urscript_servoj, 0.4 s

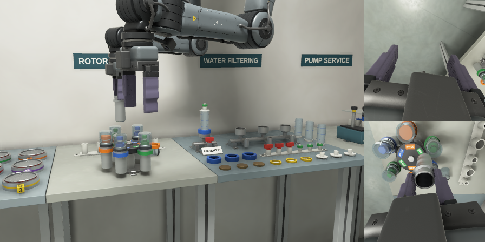R joints -12 -2 -4 109 -18 -98 26, 359 -192 270, 0 0 -100, -9 -100 0, 37. L joints 13 2 4 87 6 -100 -10, 505 295 301, 0 0 -100, 0 -100 0, 94. Torso joints 757. Base. Camera 813 961 394, -52 -83 -18, -85 53 0
servoj([-0.2030, -0.0286, -0.0615, 1.9036, -0.3124, -1.7077, 0.4509]) # right
rq_move(154) # right
servoj([0.2250, 0.0352, 0.0669, 1.5215, 0.1102, -1.7501, -0.1809]) # left
rq_move(0) # left
set_torso([0.757])
set_base([0.000, 0.000, 0.0000])

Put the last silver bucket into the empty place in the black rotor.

servoj([-0.3540, 0.0900, -0.3065, 2.0115, -0.2750, -1.6506, 0.6789]) # right
rq_move(170) # right
servoj([0.2253, 0.0354, 0.0663, 1.5216, 0.1103, -1.7493, -0.1805]) # left
set_base([0.000, 0.000, 0.0002])
